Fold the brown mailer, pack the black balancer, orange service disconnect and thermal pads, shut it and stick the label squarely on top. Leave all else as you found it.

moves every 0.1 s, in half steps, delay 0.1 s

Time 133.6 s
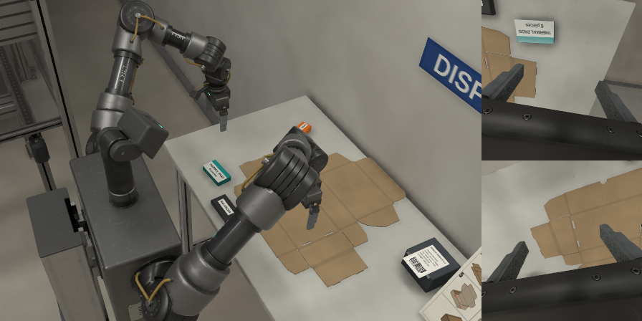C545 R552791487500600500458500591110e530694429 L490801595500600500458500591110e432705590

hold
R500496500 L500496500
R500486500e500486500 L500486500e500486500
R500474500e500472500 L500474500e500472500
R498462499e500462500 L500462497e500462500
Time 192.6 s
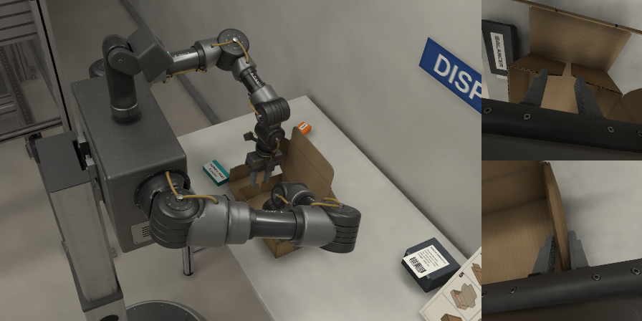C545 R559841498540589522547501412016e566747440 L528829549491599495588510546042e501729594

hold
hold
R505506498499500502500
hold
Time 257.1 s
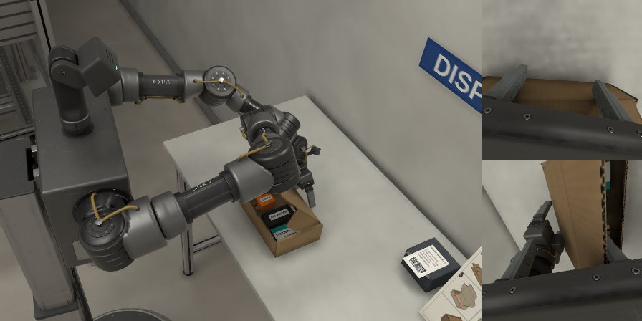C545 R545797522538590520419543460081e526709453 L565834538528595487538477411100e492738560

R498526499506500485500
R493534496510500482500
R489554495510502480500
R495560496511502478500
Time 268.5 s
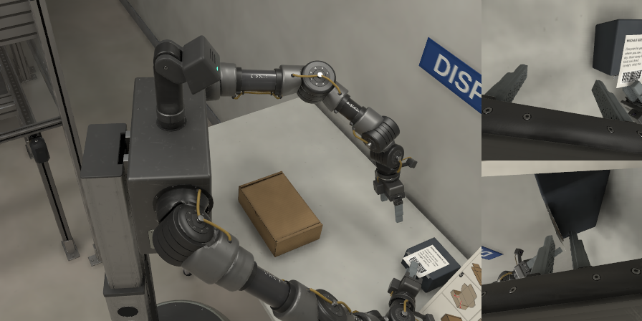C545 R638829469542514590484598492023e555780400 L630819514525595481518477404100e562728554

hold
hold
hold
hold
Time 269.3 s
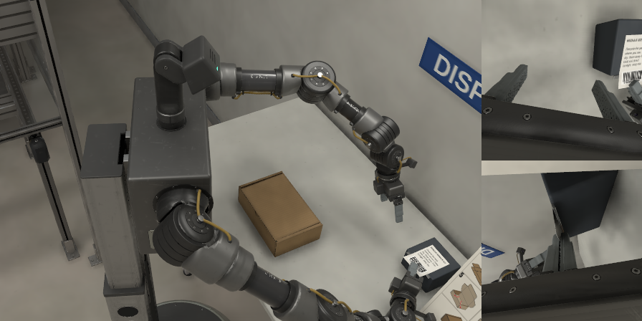C545 R639827469543512590486599493000e555779400 L630820514525595481518477404100e562728554

R490462495495500510500
R485448491495500510500
R483438491496498508500
R483438491e513430447
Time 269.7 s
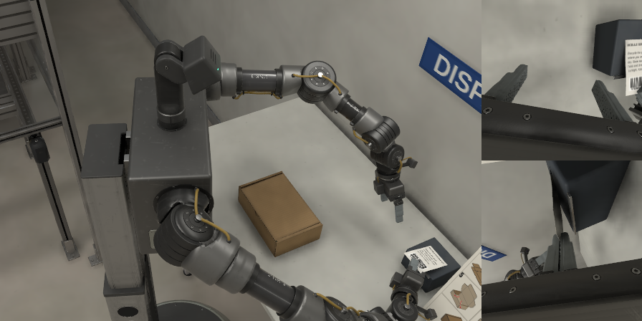C545 R637820469542517589480598491000e559769388 L630820514525595481518477404100e562728554

R484444493
R490466495
R496488500 L500500500
hold
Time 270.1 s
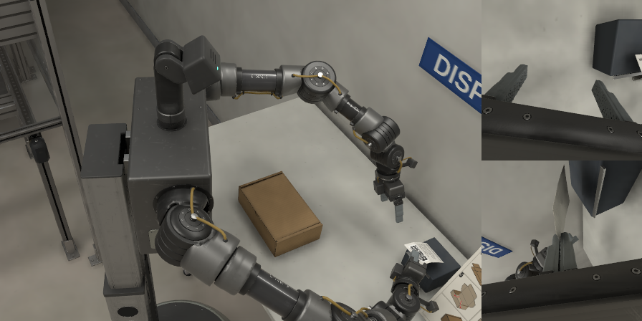C545 R634809467541519589478597490000e560758379 L630820514525595481518477404100e562728554

hold
hold
hold
R474480496 L463486516504492506483
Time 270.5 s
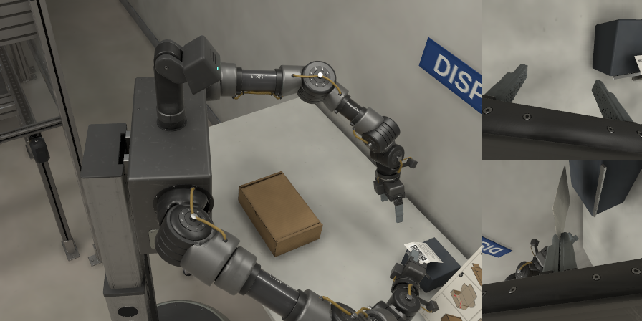C545 R634809467541519589478597489000e560757379 L630820514525595481518477404100e562728554

R450460495 L426474530509486515462
R440448494 L410466537511484517500
R442454495500500500500 L408466537511484519463
R466474496 L412468537511484519500
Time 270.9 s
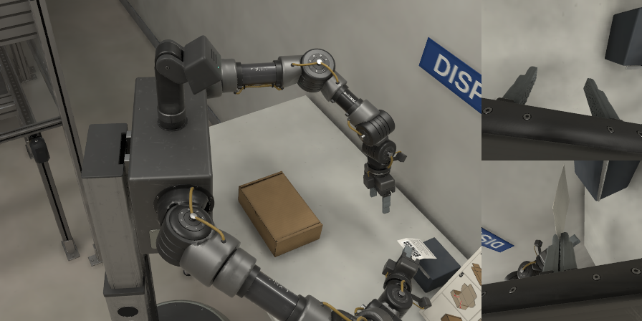C545 R626802467541519589478597490000e558751371 L618815519519598488527483405066e561722562

R490492499 L416470537511484519485
L414472537511482521500e488466531
L418472535511484519500e488466525
L447480523507490512500
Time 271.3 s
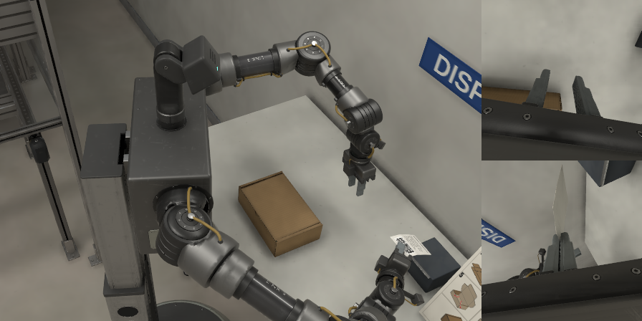C545 R622799466541519589478597489000e557749367 L599809527507600497540495409036e558714571

hold
hold
hold
hold
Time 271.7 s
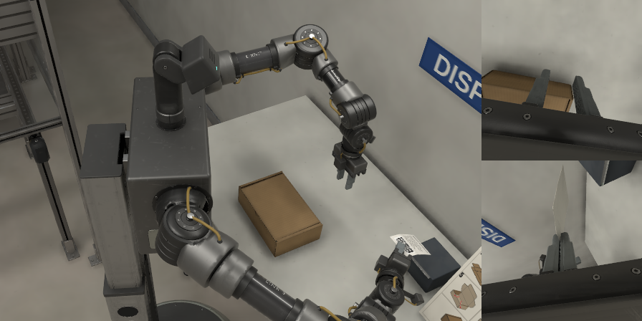C545 R621799466541519589478597489000e557749367 L592806530502600501544500410036e557712573

L498500502
R498498498 L498500500 B496500501
B484500501
B469500501
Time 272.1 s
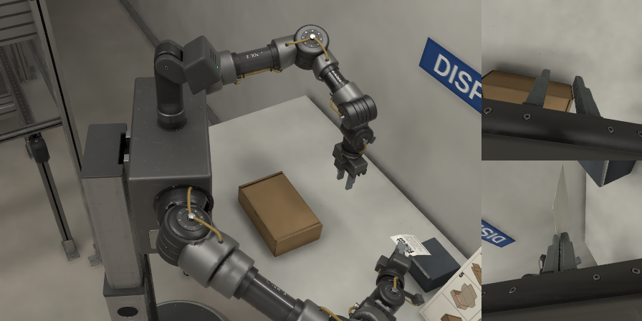C545 R622799466541519589478597489000e556749367 L592806530501600501544500410036e556712573

B456500502
R482490499 L482490499 B449500503
B449500503
B455500502
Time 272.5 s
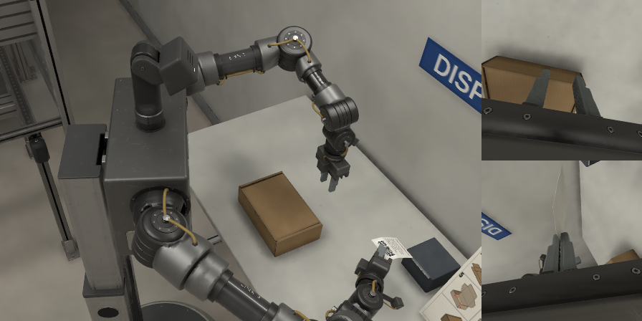C545 R605799464541519589478597490000e538748364 L575807528501600501544500410036e539711571

B466500501
B482500501
hold
hold
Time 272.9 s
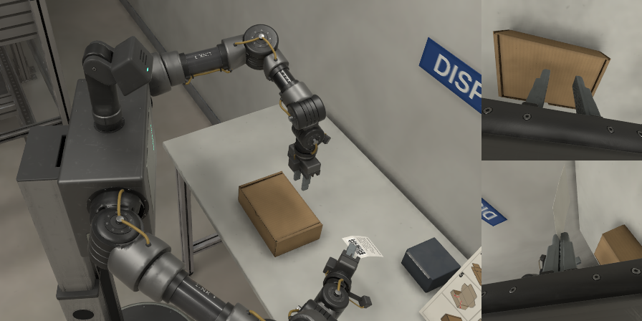C545 R587798463541519589479597489000e524749364 L558805527502600501545500410036e524712570

hold
hold
hold
hold
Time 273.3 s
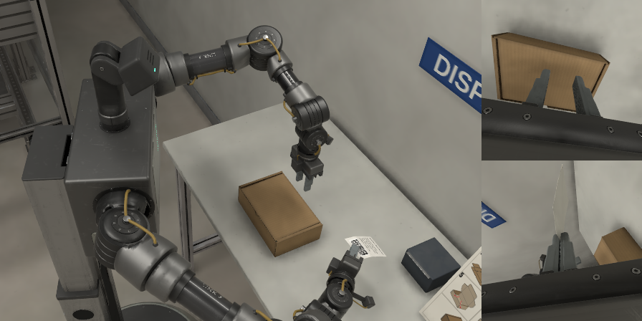C545 R589799464541519589478597489000e524749364 L560807527501600501545500411036e524712570

hold
hold
hold
R492500503
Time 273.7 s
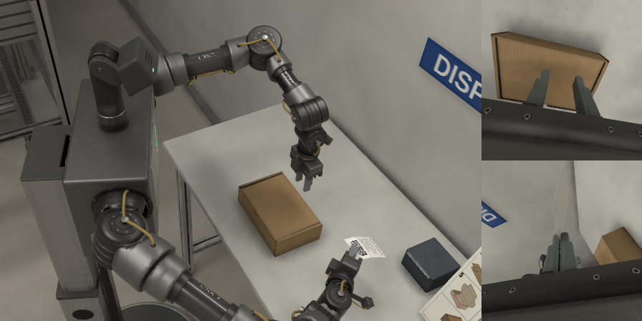C545 R589799463541519589478597489000e524749364 L560807527501600501544500410036e524712570

R462512524
R431526544498500502500
R417528553
R411520553e497524510
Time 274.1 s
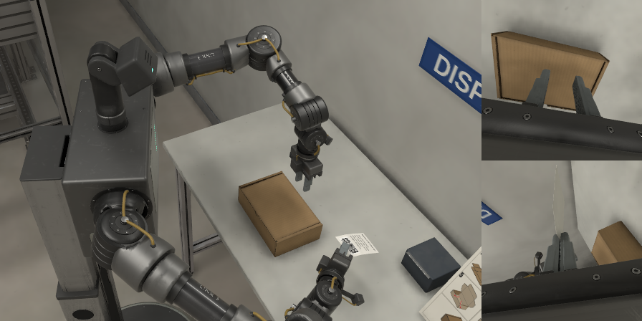C545 R581802468541520589478597489000e524751364 L559806527501600501544500410036e524712570

R409514552e497526512
R409508552e497530516
R408506554502498498500e499536522
R414502559502500496500e500540530
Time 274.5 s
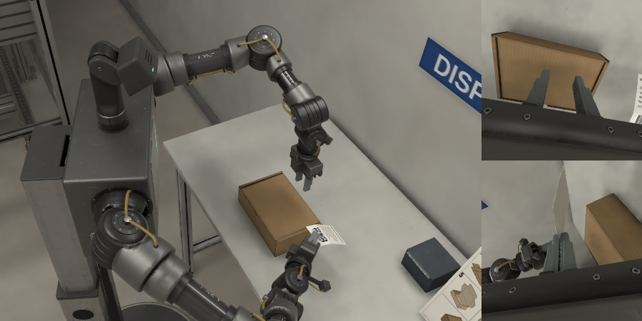C545 R562805480541520589477597488000e523757367 L559806527501600501545500410036e524712570

R420500569502500496500
R429498578502500496500
R441500584502500494500
R448502591502498494500e503552582
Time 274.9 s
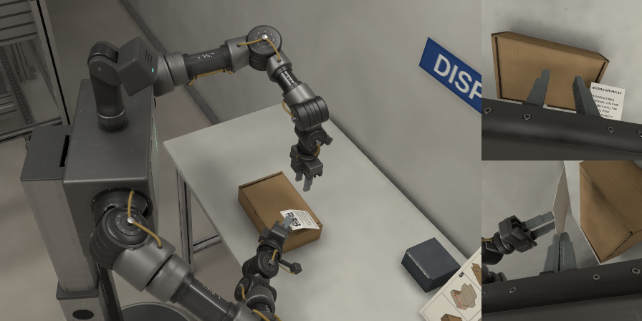C545 R545805494541518589480597490000e523767376 L559806527501600501545500410036e524712570

R460506596504500494500e502548590
R470510590504500496500e498544590
R482506559
R495500518500500498500
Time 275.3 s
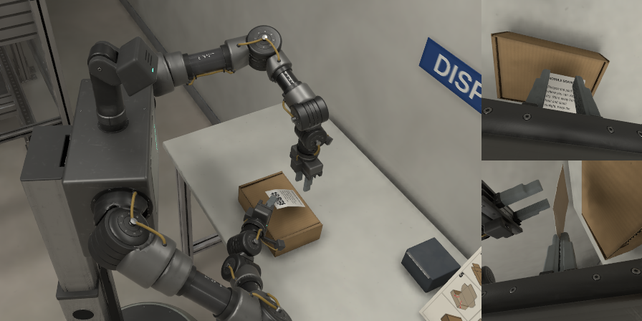C545 R536807515542514590484598492000e523777395 L559806527501600501545500410036e524712570

R498498498
R498500496
R500506498 L498502498
R506532498 L496514500
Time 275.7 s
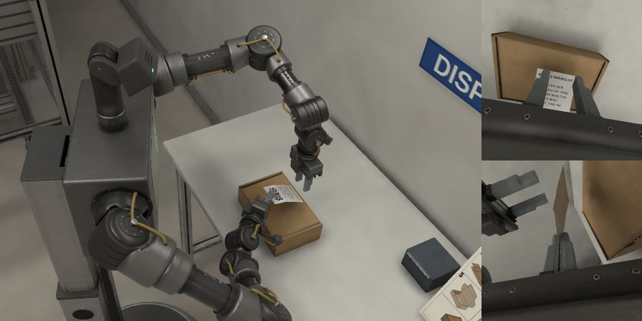C545 R535807517542513590485599492000e523779397 L559806527501600501544500410036e524712570

R510558495 L492526500500500500497
R508552495 L490532497
R502532496 L490532495500500500496
R494526496 L490532495
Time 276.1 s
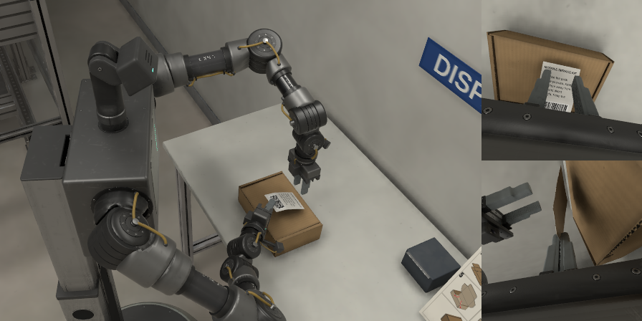C545 R537816516542513590485599492000e520783397 L558811527501600501545500410033e524715570

R490530495e490512503 L488532497
R490532495 L488532497
R492526498 L490532497
R496518498 L492538498
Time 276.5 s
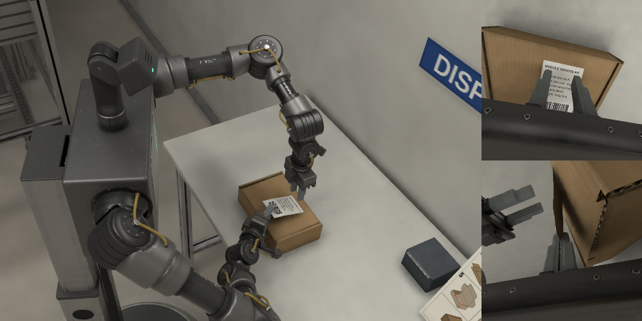C545 R535822515542513590485599492000e518785398 L556818526501600501544500410031e525720570

R498508498 L496540498
L496534500
R500500500 L498522500
L500514500
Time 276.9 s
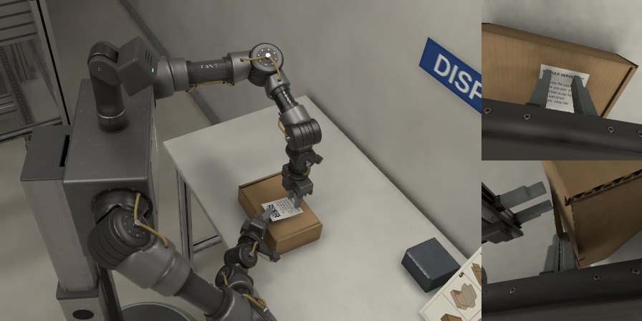C545 R535825515542513590485599492000e517787398 L555826526501600501545500410031e525725569

L500508500
L500504500
hold
hold
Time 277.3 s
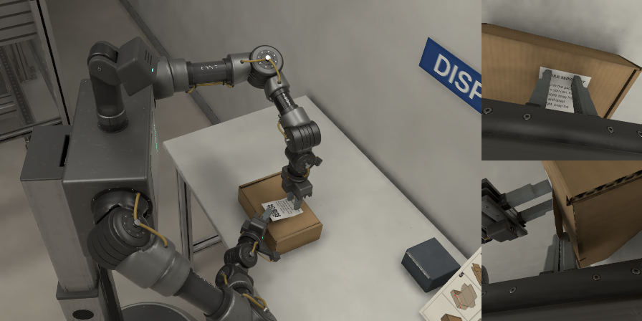C545 R535824515542513590485599492000e517787398 L555828526502600501545500410031e525727569

R498496500
R498492500500500500511
hold
hold
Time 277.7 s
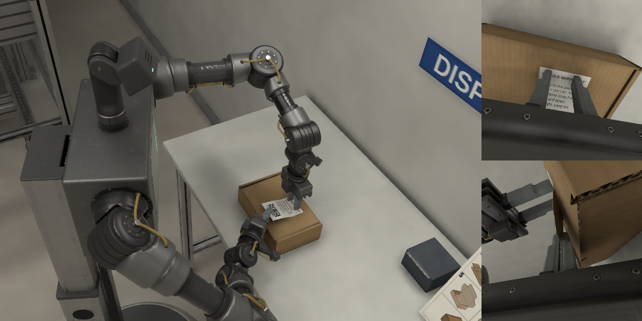C545 R535824515542513590485599492000e517787398 L555828526502600501544500410031e525727569

hold
R496500496
R487496477
R477492456500500502524
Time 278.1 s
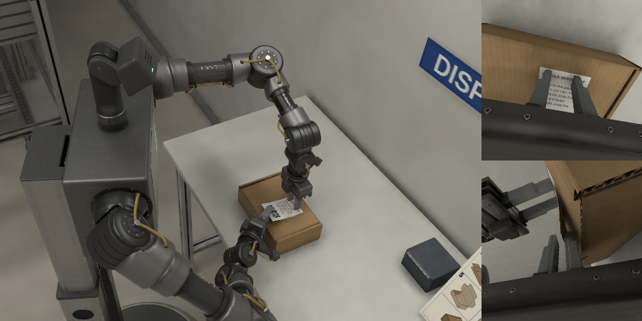C545 R534823515542513590485599492011e517787398 L555828526502600501545500410031e525727569

R476480432498500506500e502476436
R487470419493500512525 L500502500
R521462419491500515500 L502496500
R556458431493500516511 L496490496
